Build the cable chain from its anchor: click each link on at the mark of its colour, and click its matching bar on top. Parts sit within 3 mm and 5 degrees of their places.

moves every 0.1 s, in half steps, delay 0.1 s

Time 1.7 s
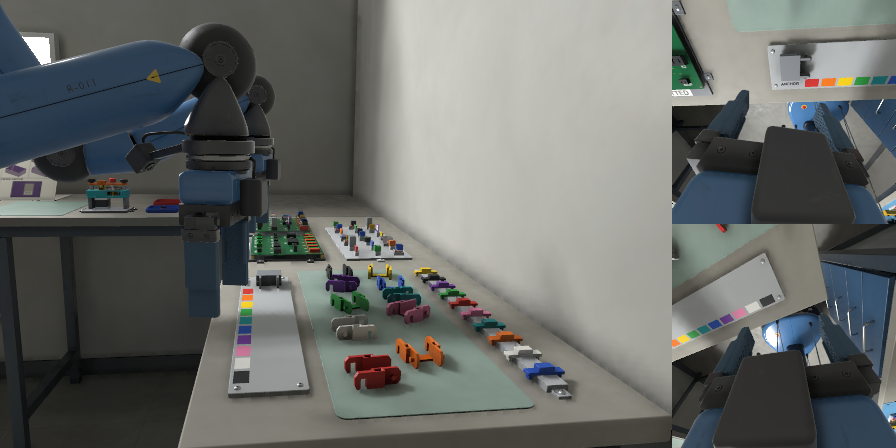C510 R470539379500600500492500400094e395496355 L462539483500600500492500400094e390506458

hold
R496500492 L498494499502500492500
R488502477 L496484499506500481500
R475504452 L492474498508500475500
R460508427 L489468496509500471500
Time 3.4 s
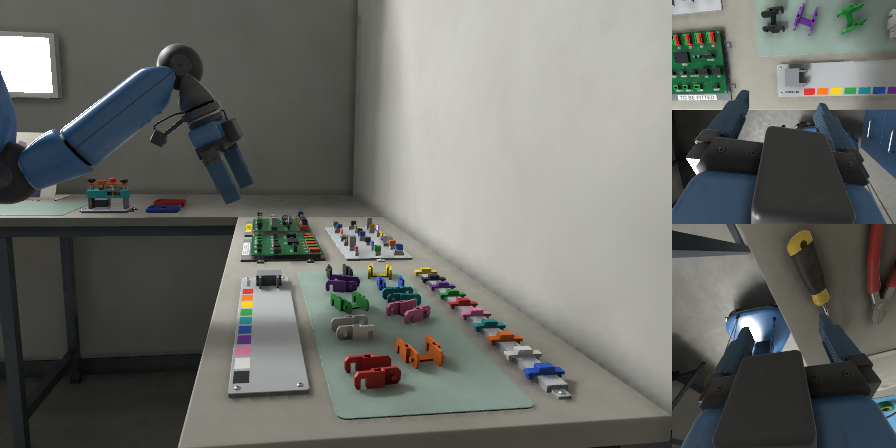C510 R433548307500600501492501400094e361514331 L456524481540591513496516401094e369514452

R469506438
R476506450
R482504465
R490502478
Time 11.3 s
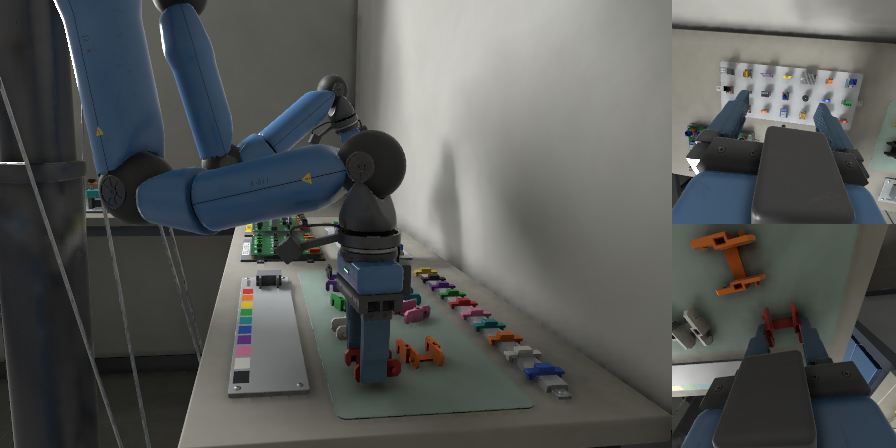C510 R508561390500600500523500403045e434515419 L518524580538591518507516402094e435514541

R468452565502540501500
R456476592502558501500
R448492604502566501500
R447498606502570501500
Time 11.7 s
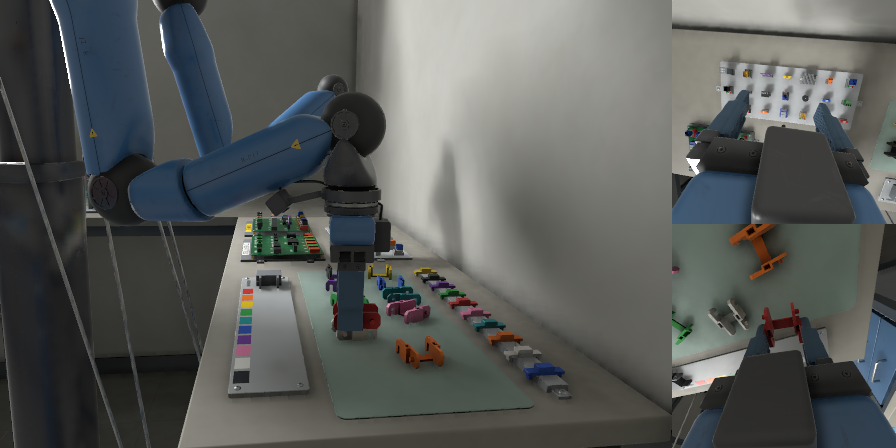C510 R502553403500600499496499400045e428516422 L518524580538591518507516402094e435514541

R449500607502570501500
R449502607502568501500
R447502606503570499500
R448500604503570499500
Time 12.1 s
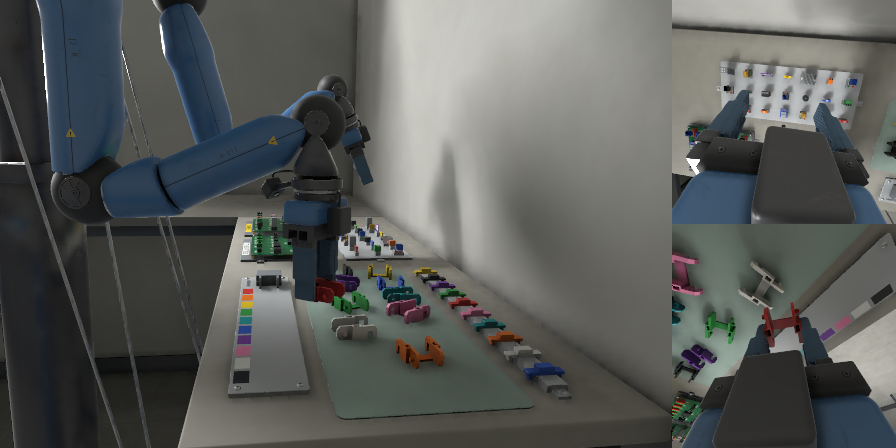C510 R491552426500600499447499415045e415516424 L518524580538591518507516402094e435514541

R450500605502568501500
R450500605502568501500
R453500597502564501500
R458500588502556501500
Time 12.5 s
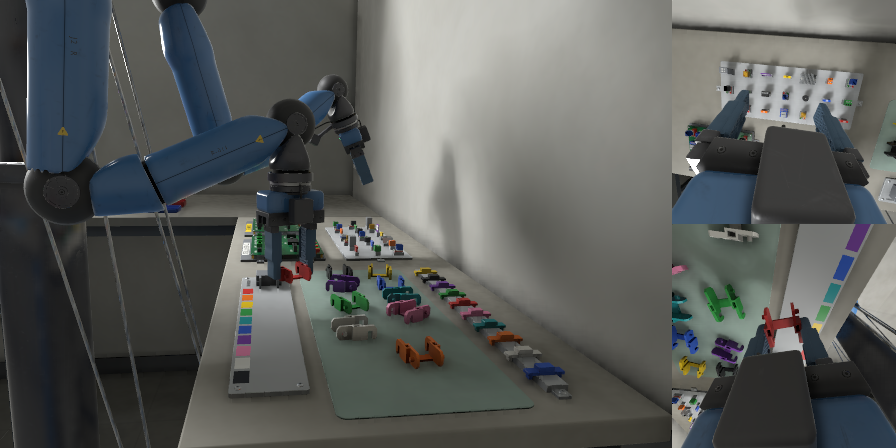C510 R480552449501600499411500454045e410516419 L518523580538591518507516402094e435514541

R463504576502540501500
R469508563502526501500
R478516547
R485522533502504501500
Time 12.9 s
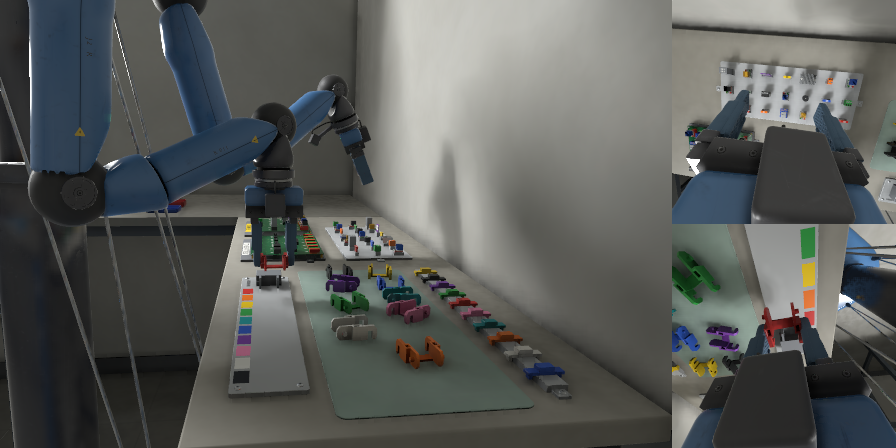C510 R472553466500600499401500484045e413516418 L518524580538591518507516402094e435514541

R493520516
R498514505
R499508502
hold
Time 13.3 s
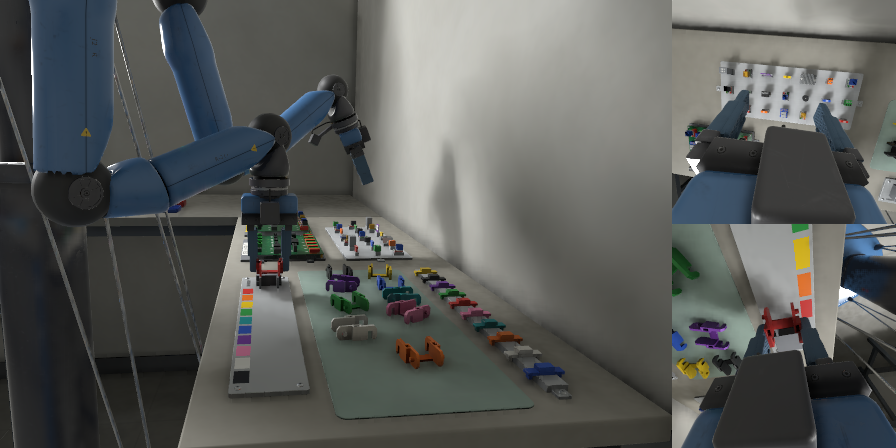C510 R470557471500600500401500485045e413516418 L518524580538591518507516402094e435514541

R500500500
hold
R500500500
R499506502
R499514502
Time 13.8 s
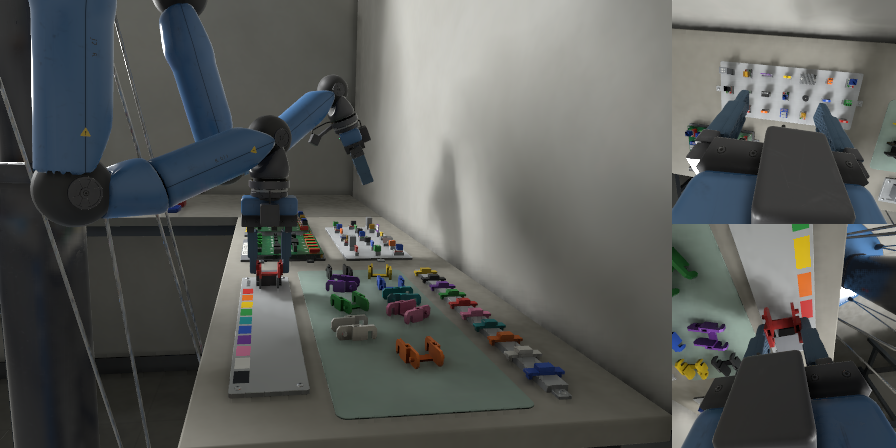C510 R470557471500600500401500485045e413516418 L518524580538591518507516402094e435514541

R497520501
R498524499501498498500
R500524500
R500522500500500500500
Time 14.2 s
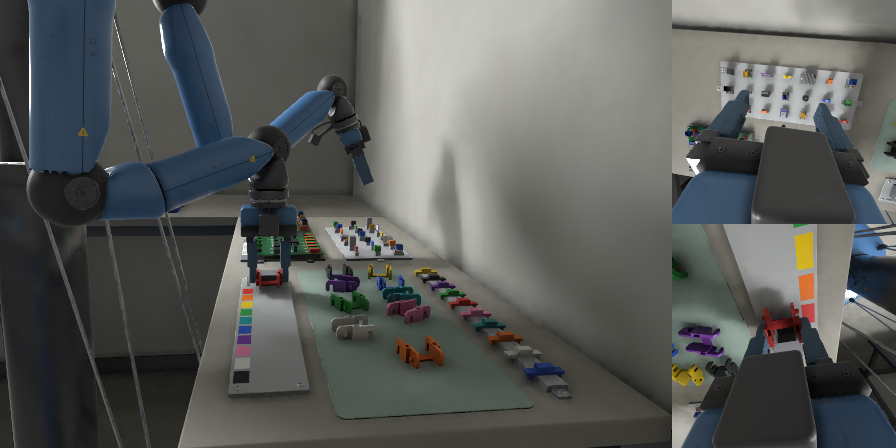C510 R470562471500600500401500485045e413516417 L518524580538591518507516402094e435514541

R500524500
R500524500
R500526500
hold
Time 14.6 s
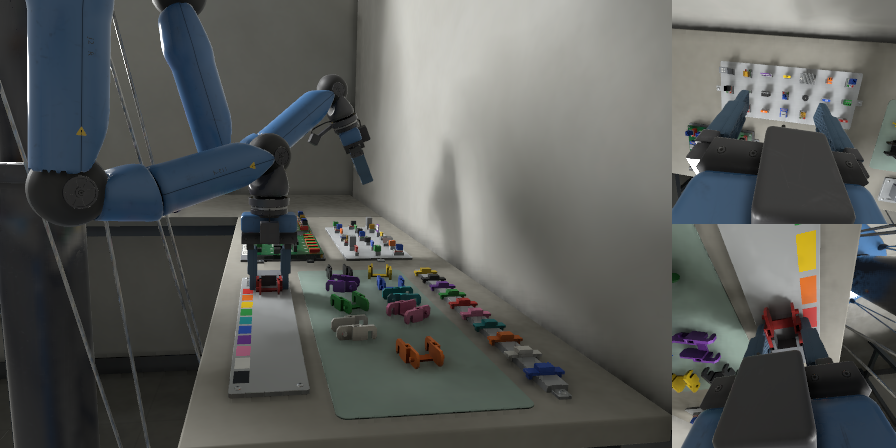C510 R470565471500600500401500485045e413516417 L517523580538591518507516402094e435514541

R500512500
R500498500
R500496500
R500494500
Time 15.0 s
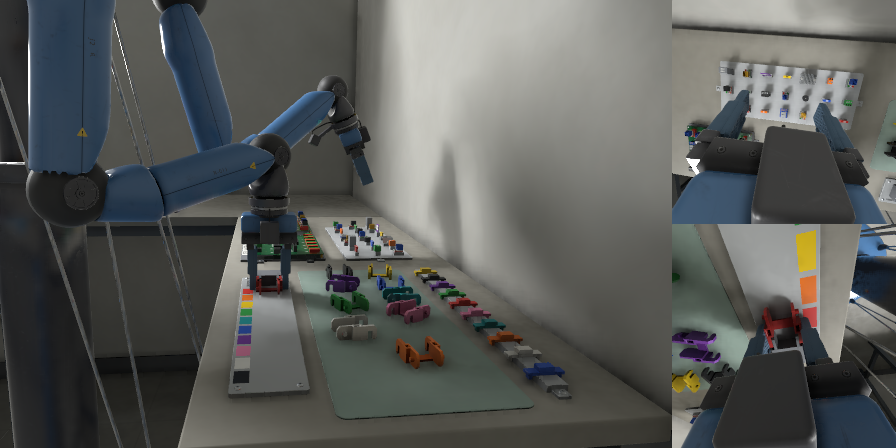C510 R470565471500600500401500485045e412516417 L518524580538591518507516402094e435514541

hold
hold
R500500500500500500500
hold
hold
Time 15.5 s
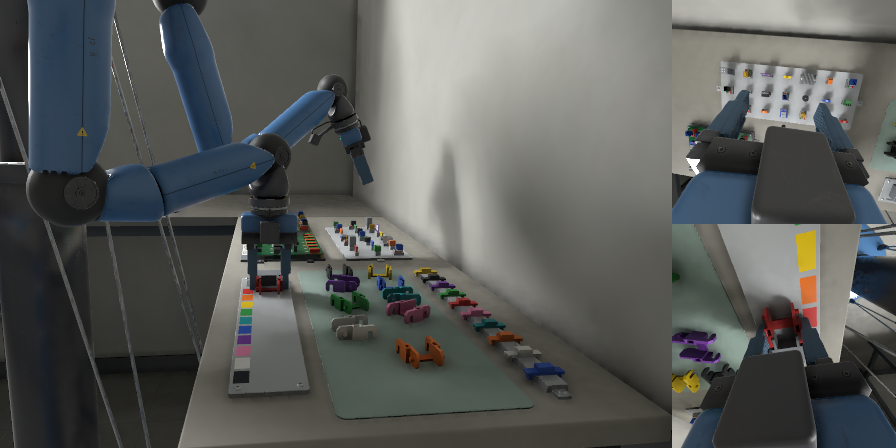C510 R470565471500600500401500485045e412516417 L518523580538591518507516402094e435514541

hold
R498500499500500500510
hold
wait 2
R500498500
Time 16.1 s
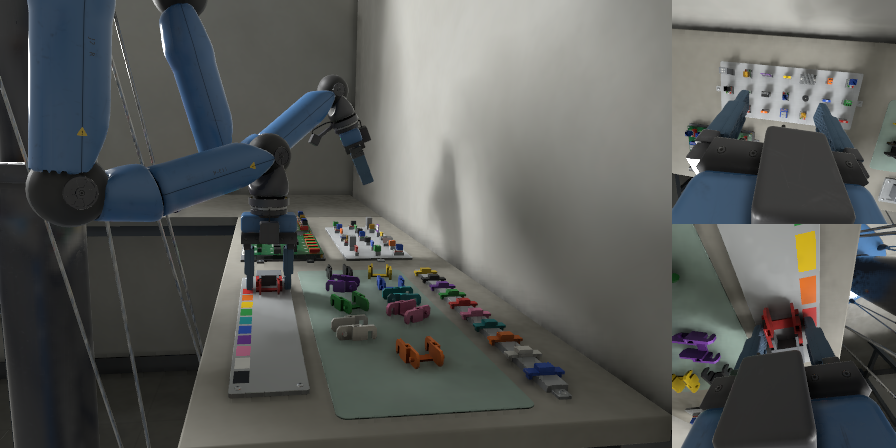C510 R470565471500600500401499485055e412516417 L518524580538591518507516402094e435514541

R502486501
R504472502501500498471
R519458498501496498500
R539450491500488500500
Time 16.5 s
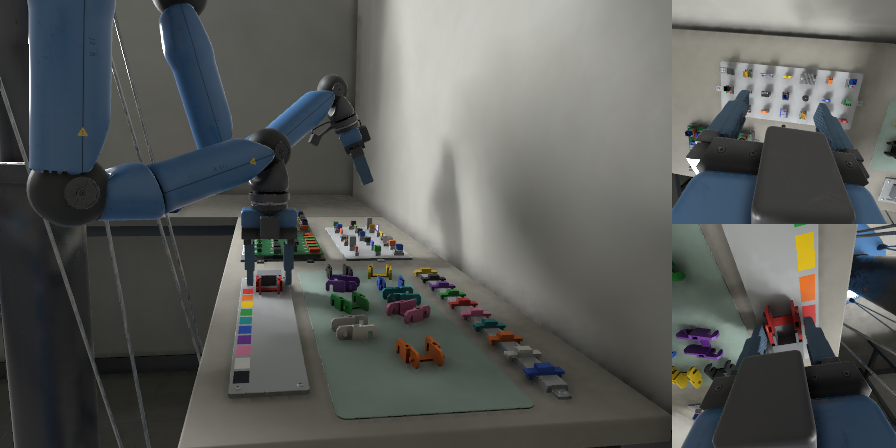C510 R470562471500600500401500485055e413516417 L518524580538591518507516402094e435514541

R570462486500468500500
R597484480500446500500
R610496475498436499500
R615500475498432499500
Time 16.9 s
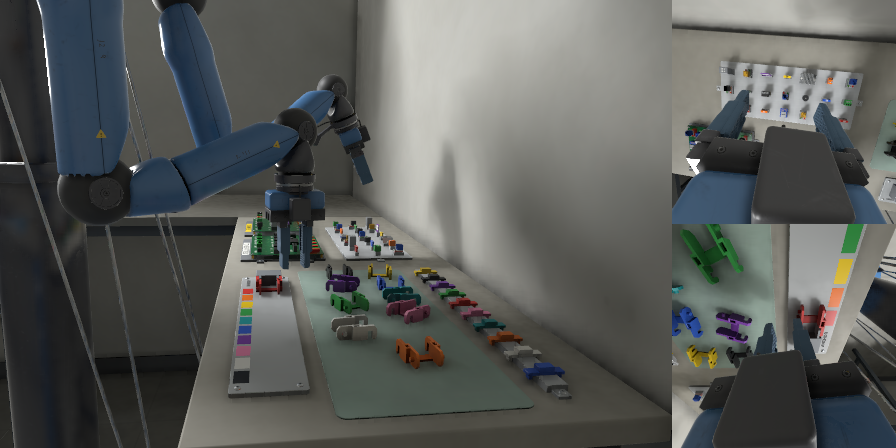C510 R484554468500600501408500461026e421517424 L518523580538591518507516402094e435514541

R615500475498430499500
R614500477498430499500
R612498476499432497500
R612498476501432498500
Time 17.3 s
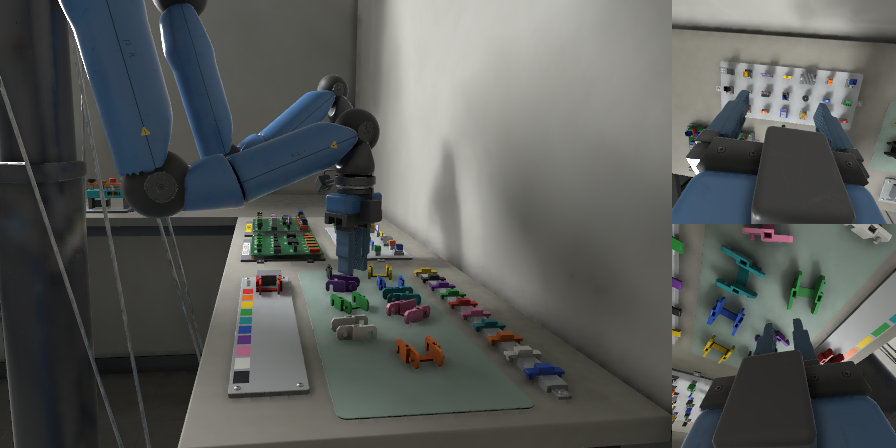C510 R510554462500600500439500420026e439514432 L518524580538591518507516402094e435514541

R612500476500432500500
R611500478498432499500
R600500479499440497500
R587504483501450498500
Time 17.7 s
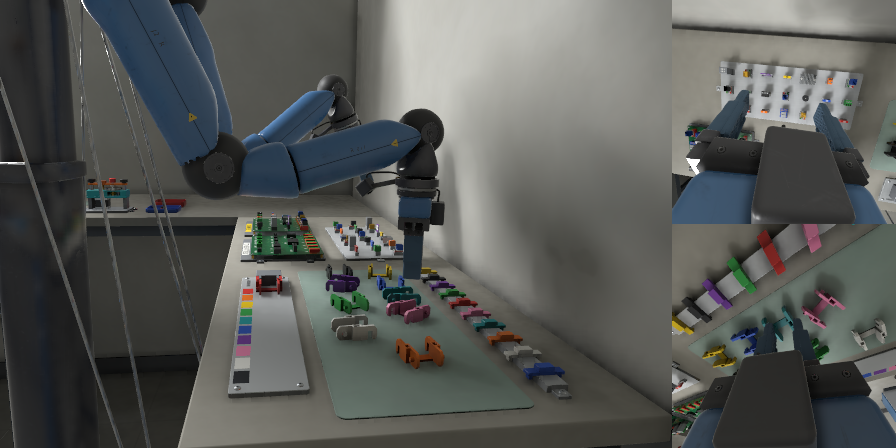C510 R534554457499600500487500401026e459507435 L518524580538591518507516402094e435514541

R568512485501464498500
R549518489499480497500
R528520495498492499500
R511518501
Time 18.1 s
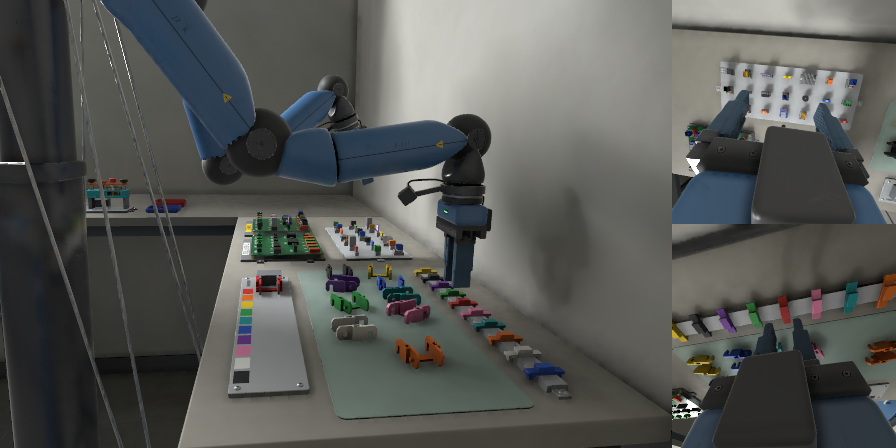C510 R550557453500600500515500401026e472499436 L518524580538591518507516402094e435514541

R502512501
R500504500501500498500
hold
hold
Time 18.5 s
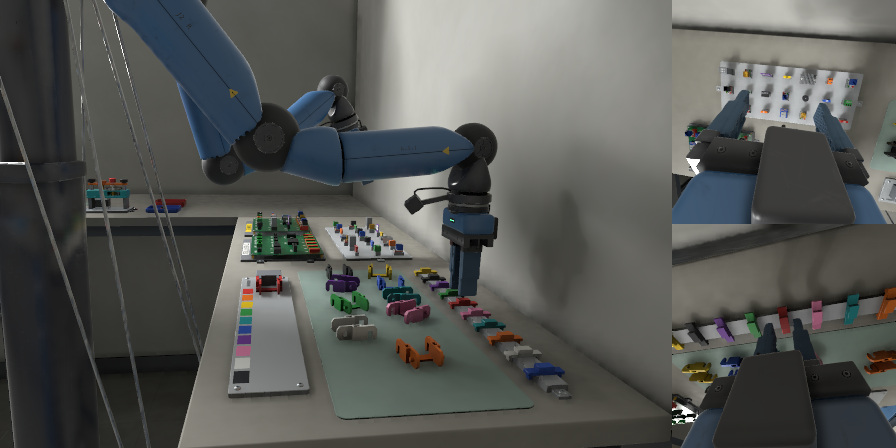C510 R552559453500600500516500401026e474498436 L518524580538591518507516402094e435514541

R500510500500502500500
R502522501
R503522499
R503516499500500500473
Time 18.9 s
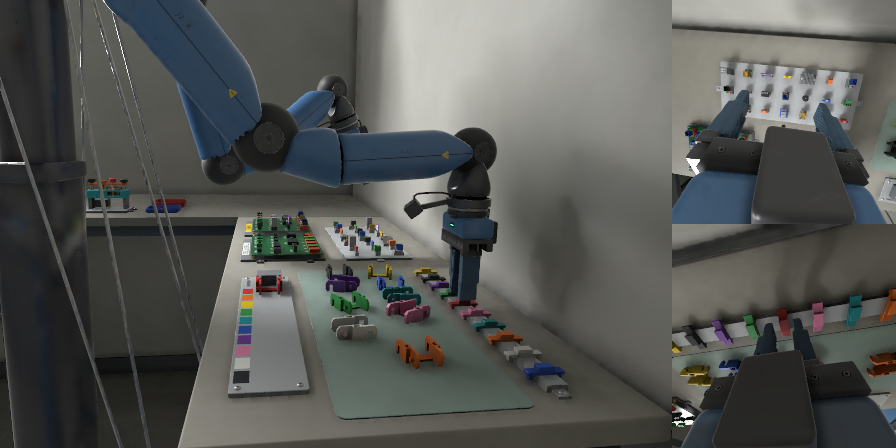C510 R552562453500600500515500401026e474498436 L518524580538591518507516402094e435514541

R502508501
R500502500
hold
hold
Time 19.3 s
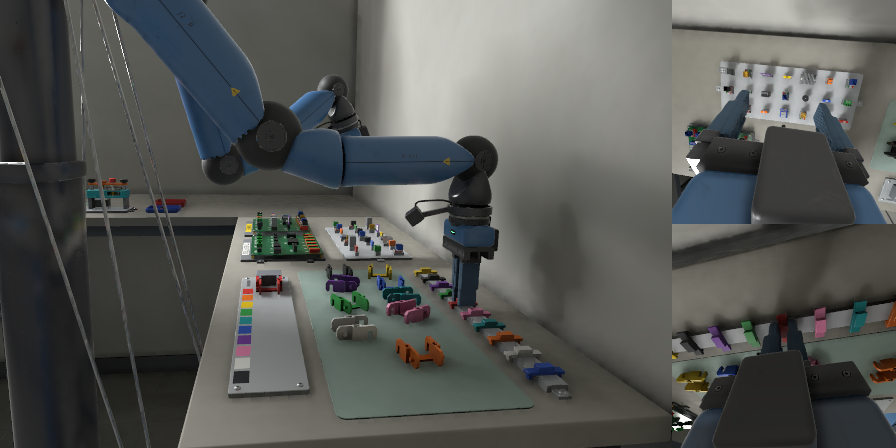C510 R552564453500600500515500401012e475498436 L518524580538591518507516402094e435514541

hold
R500496500
R500484500
R496470500
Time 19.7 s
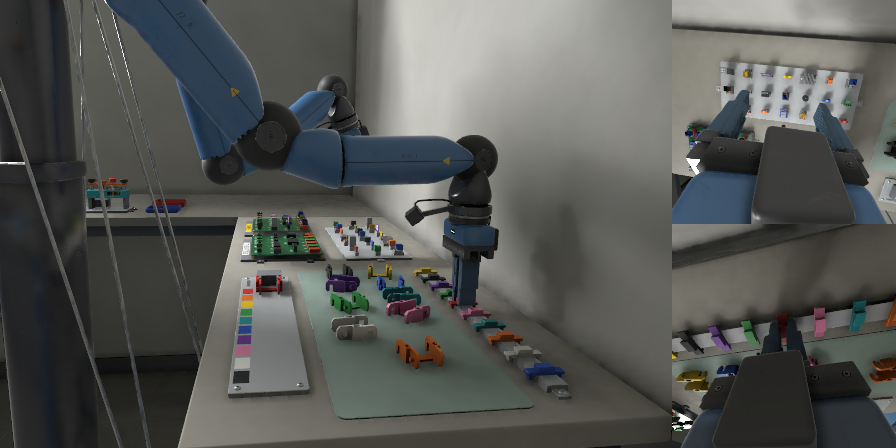C510 R552563453500600500515500401012e474498436 L518524580538591518507516402094e435514541

R476454504
R449444510
R416460516
R390484520
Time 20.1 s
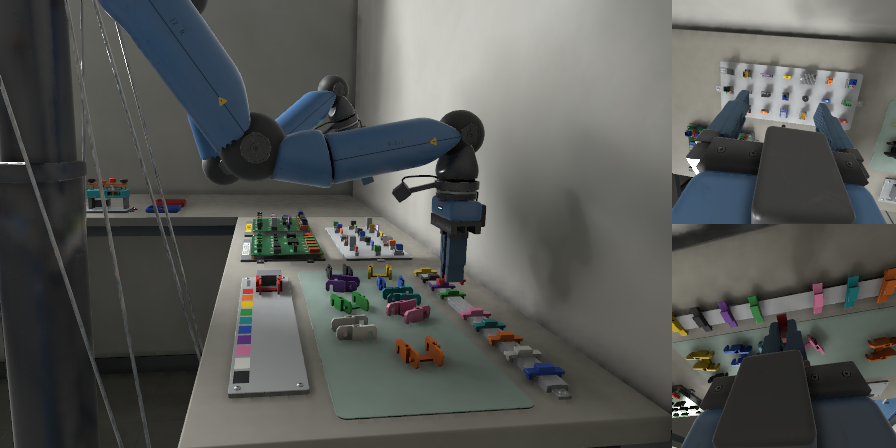C510 R542553455501600500515500401012e464504435 L518524580538591518507516402094e435514541

R380496522
R377500523
R377502523
R378500521
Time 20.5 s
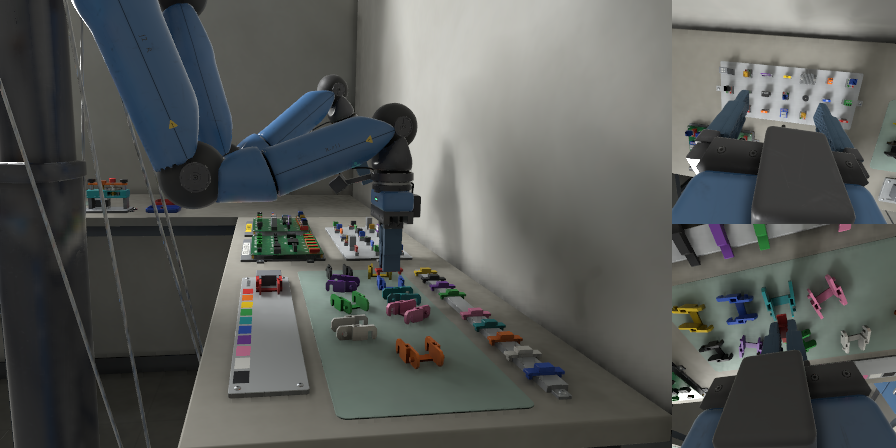C510 R519552460501600500515500401012e448512434 L518524580538591518507516402094e435514541

R378500521
R380500522
R386500523
R396502521
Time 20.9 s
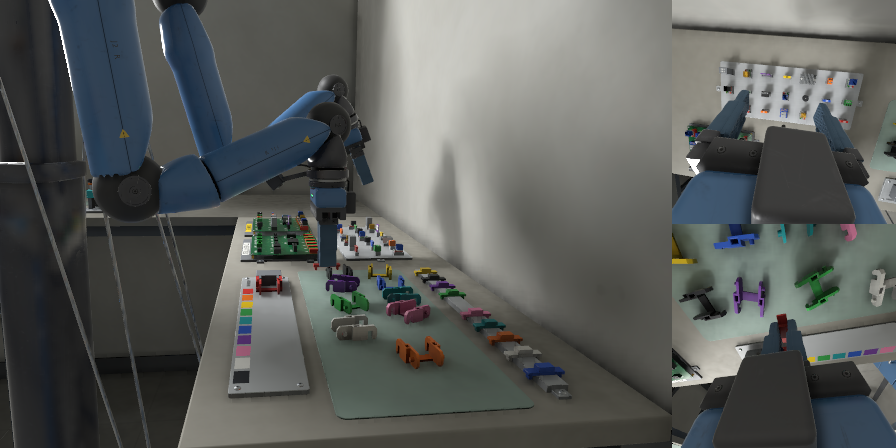C510 R493552464501600500515500401012e428516428 L518524580538591518507516402094e435514541

R409504516
R425506514
R444514512
R462520507
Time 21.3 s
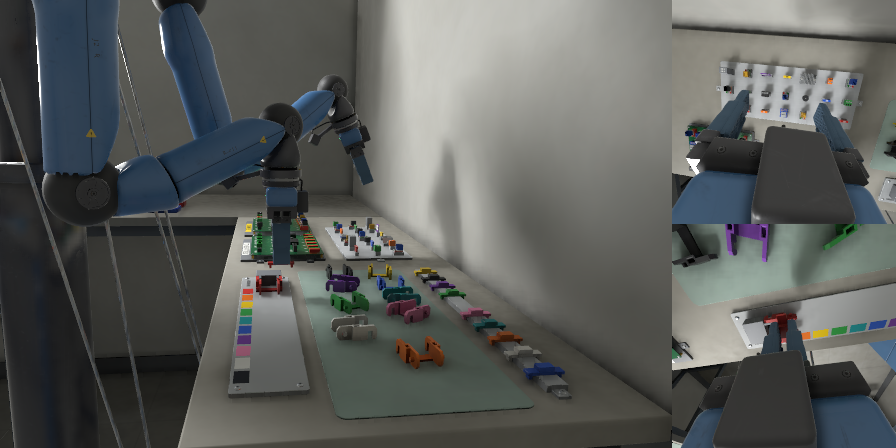C510 R473553468501600500515500401012e414516419 L518523580538591518507516402094e435514541

R479520503
R490516502
R497508501
hold
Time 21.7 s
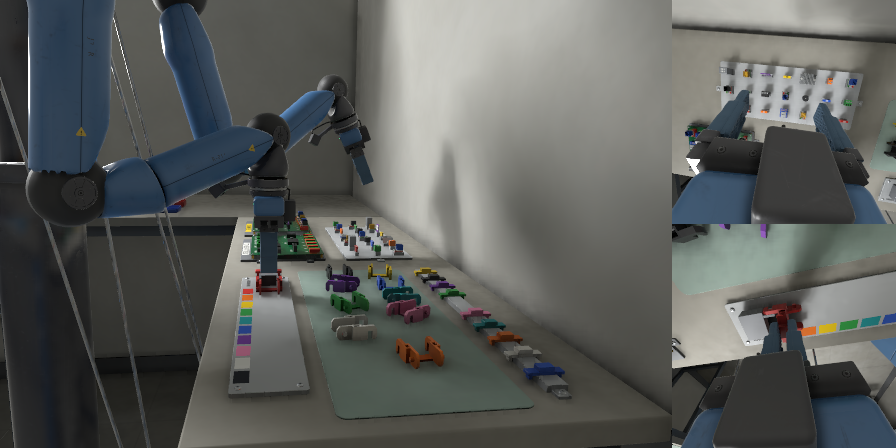C510 R470557469500600500515500401012e412516417 L518524580538591518507516402094e435514541

hold
hold
R501504498
R501510498
R501512498
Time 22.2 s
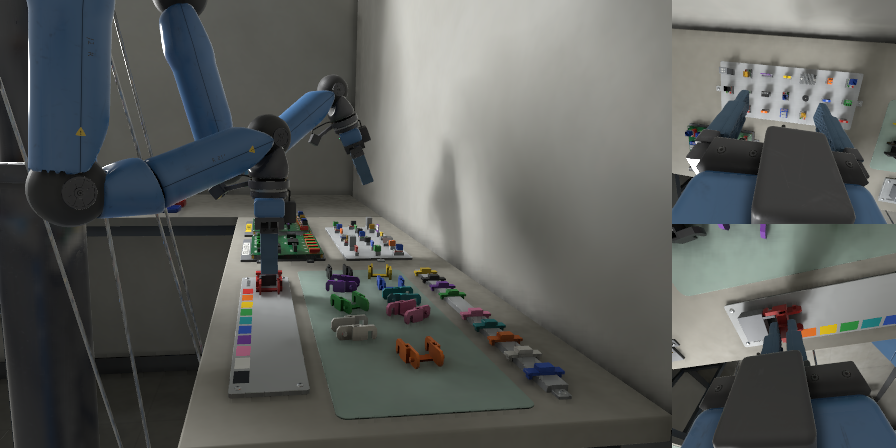C510 R470557469500600500515500401012e412516417 L518524580538591518507516402094e435514541

R501514498
R500518500
R500520500
R500522500
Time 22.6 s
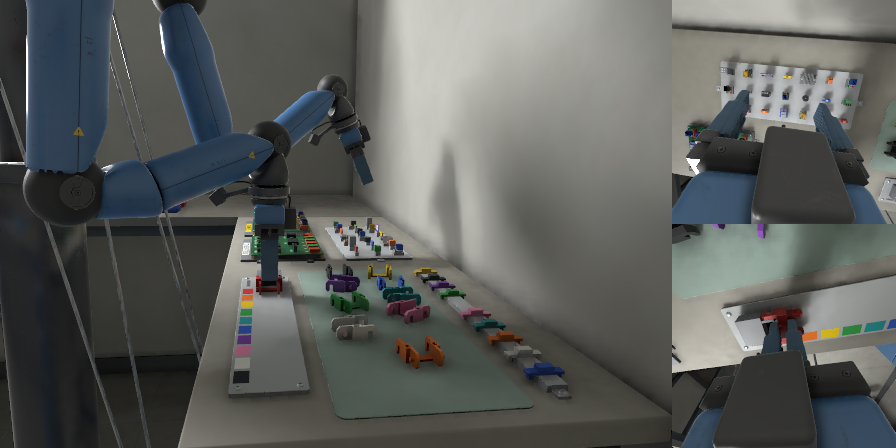C510 R470560469500600500515500401012e412516416 L518523580538591518507516402094e435514541

hold
R500510500
R500498500
R500496500
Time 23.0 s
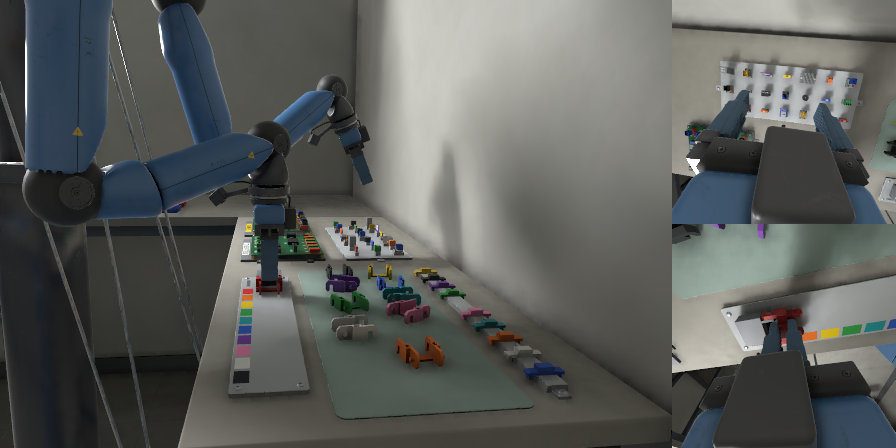C510 R470560469500600500515500401012e412516417 L518524580538591518507516402094e435514541

hold
hold
hold
R500500500
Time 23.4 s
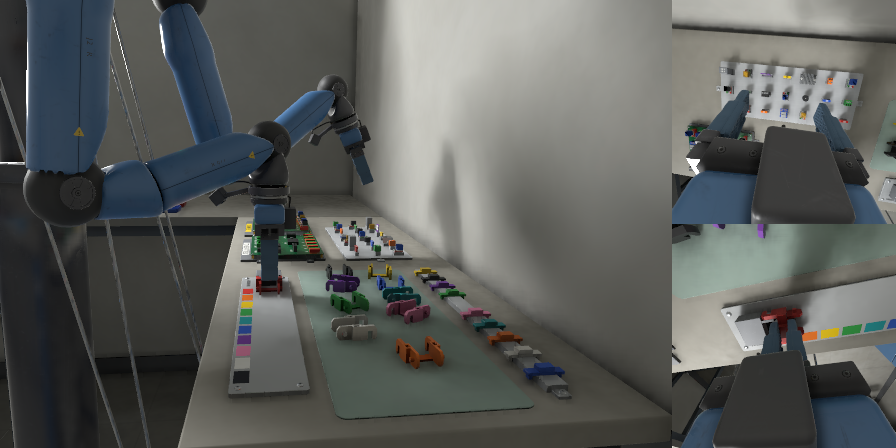C510 R470560469500600500515500401012e412516416 L518523580538591518507516402094e435514541

hold
hold
hold
R500500500500500500510
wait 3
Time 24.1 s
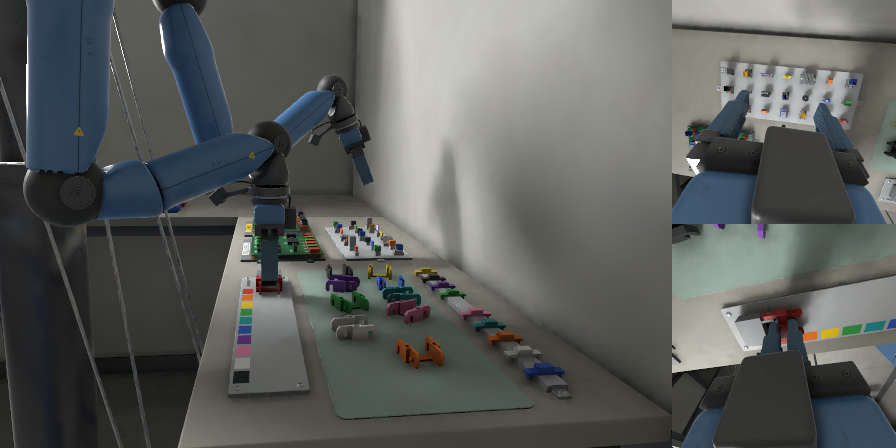C510 R470560469500600500515500401020e412516416 L518523580538591518507516402094e435514541

R500498500
R502488496
R507474490500504500537
R528472469500518500500
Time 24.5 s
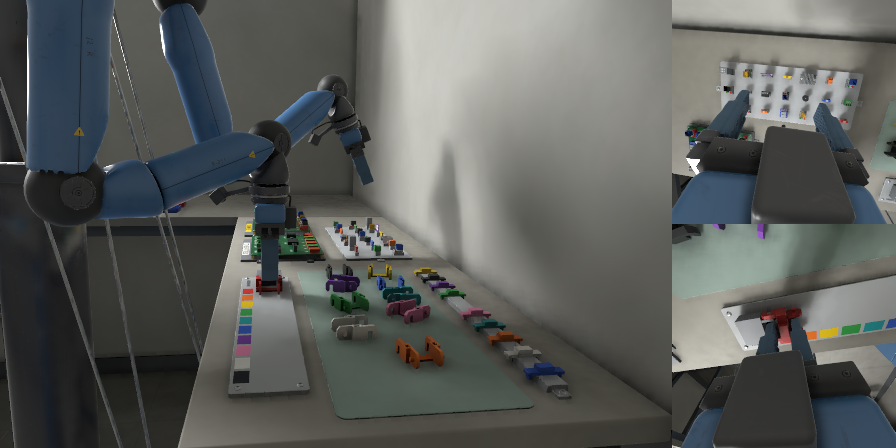C510 R471558468500600500515500401029e412516417 L518524580538591518507516402094e435514541

R553480443500534500500
R571490422500548500500
R579496413498560499500
R584500408498568499500
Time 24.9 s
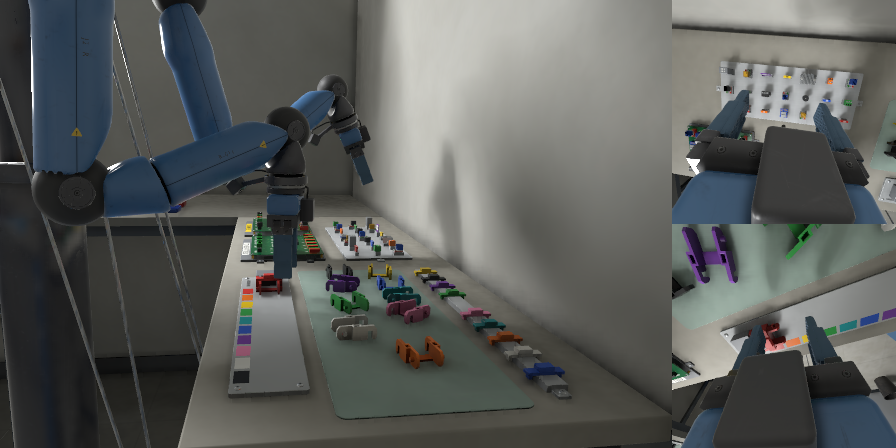C510 R481554457500600501491501400059e413516420 L518523580538591518507516402094e435514541

R584500407498570499500
R582500408498568499500
R582500408498568499500
R584500408498568499500
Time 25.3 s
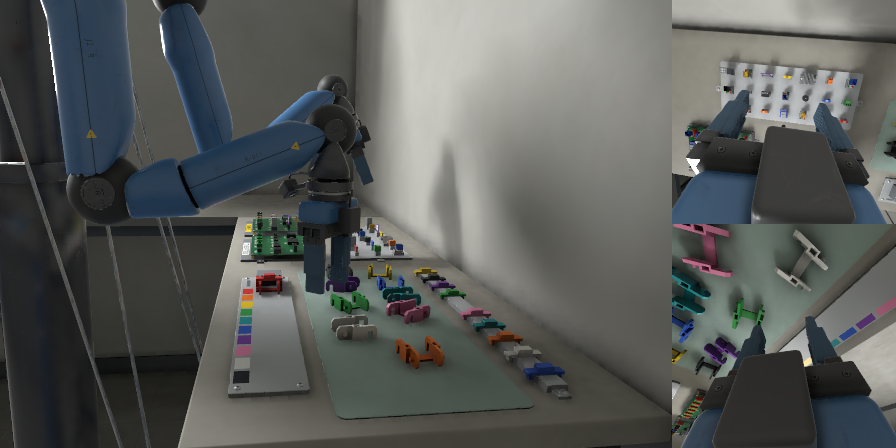C510 R499554437500600500443500418059e423517424 L518524580538591518507516402094e435514541

R584498408499568497500
R577500414499564497500
R568502423498556499500
R554508439498538499500
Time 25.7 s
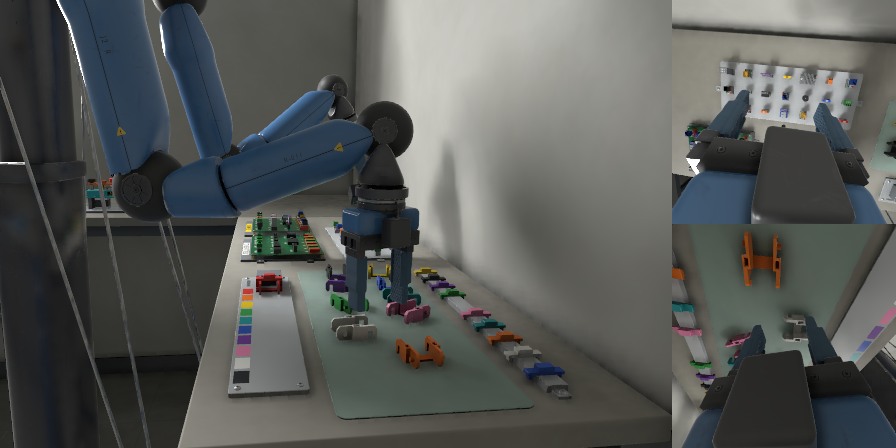C510 R518554415500600500408500460059e442514421 L518524580538591518507516402094e435514541

R541516453498522499500
R526520472500510500500
R512518488
R503510497
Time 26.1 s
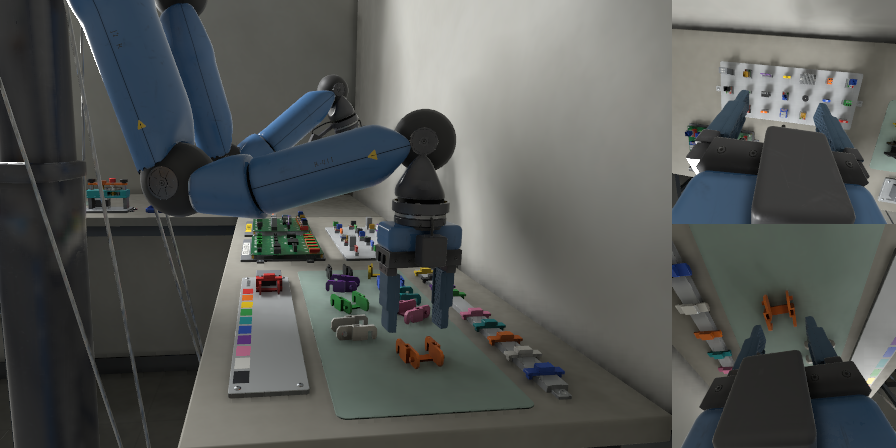C510 R525557406500600500403500474059e448512419 L518524580538591518507516402094e435514541

hold
hold
hold
R501516498
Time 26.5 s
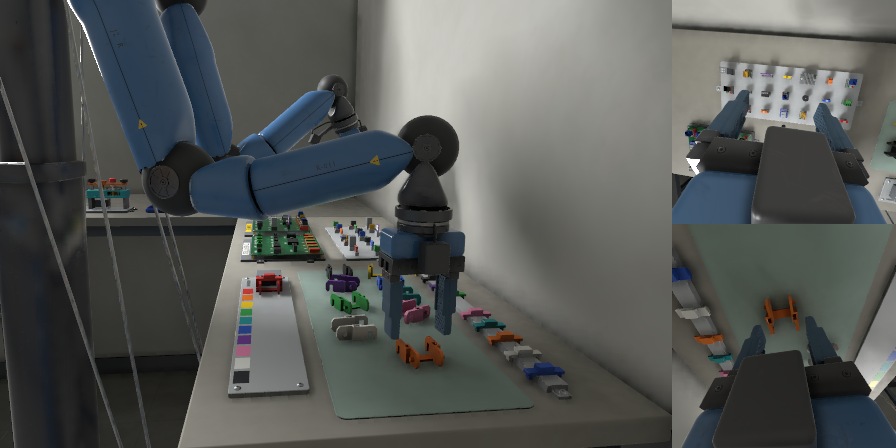C510 R526559406500600500403500474059e448512419 L518524580538591518507516402094e435514541

R501532498
R501534498
R501526498498500499460
R501512498498500499460
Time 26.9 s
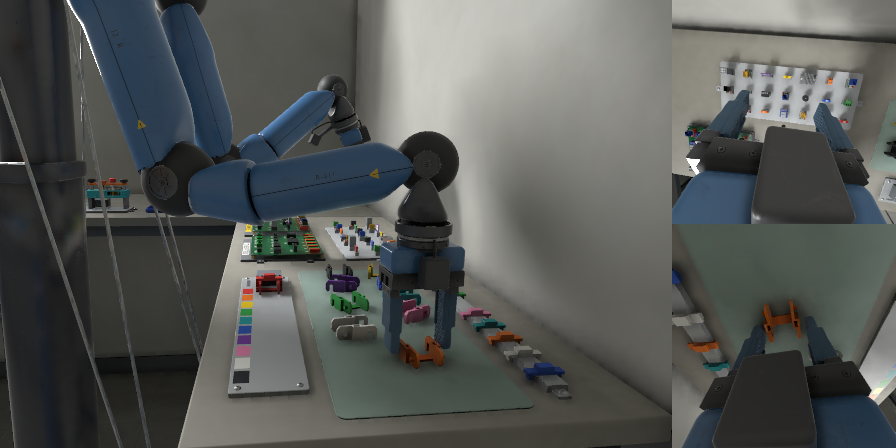C510 R526564406500600500403500474059e448512419 L518524580538591518507516402094e435514541

R500502500501500498460
hold
R500500500500500500460
R500500500500500500490
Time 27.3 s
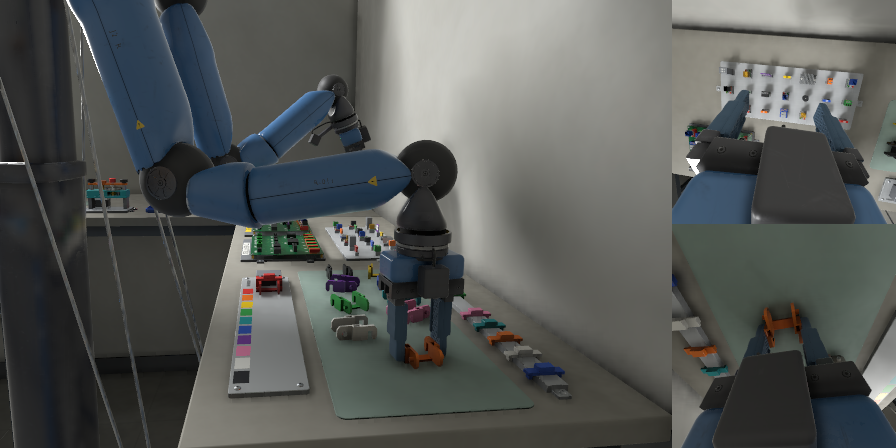C510 R526566406501600500403501474046e447512419 L518524580538591518507516402094e435514541

R500496500500500500490
R500486500500500500490
R499470502
R488448512500502500500
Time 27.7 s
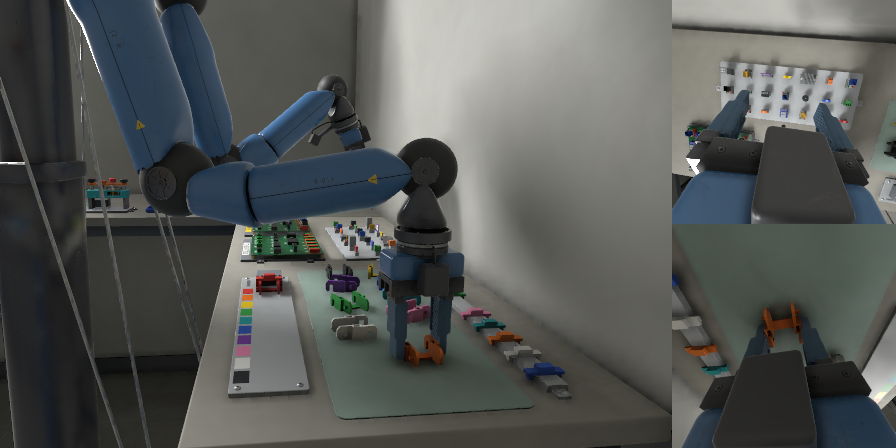C510 R526565406501600500403501474045e447512419 L518524580538591518507516402094e435514541

R472436527
R447454553499504502500
R424478575499504502500
R416492583502504501500
